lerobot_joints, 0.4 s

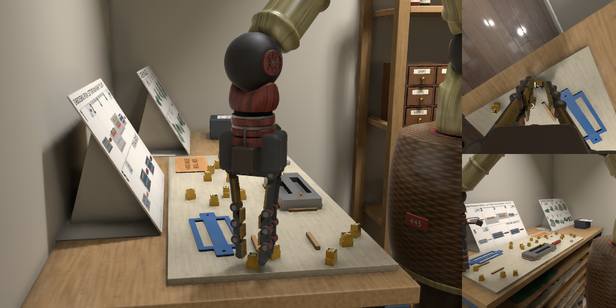R joints -9 36 25 72 0 46 -29, 705 109 889, 0 0 -100, 62 -78 0, 26. Torso joints 240. Base. Camera 1088 714 1197, -48 -85 -22, -87 50 -1
{"j1.pos": -9.1, "j2.pos": 35.8, "j3.pos": 25.3, "j4.pos": 72.2, "j5.pos": 0.1, "j6.pos": 46.3, "j7.pos": -29.4, "grip.pos": 20, "t1.pos": 239.8, "forward.pos": 0.0, "left.pos": 0.0, "turn_left.pos": 0.0}

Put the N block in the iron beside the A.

{"j1.pos": -9.1, "j2.pos": 35.6, "j3.pos": 25.6, "j4.pos": 72.5, "j5.pos": 0.1, "j6.pos": 45.7, "j7.pos": -29.3, "grip.pos": 9, "t1.pos": 239.9, "forward.pos": 0.2, "left.pos": 0.0, "turn_left.pos": 0.0}
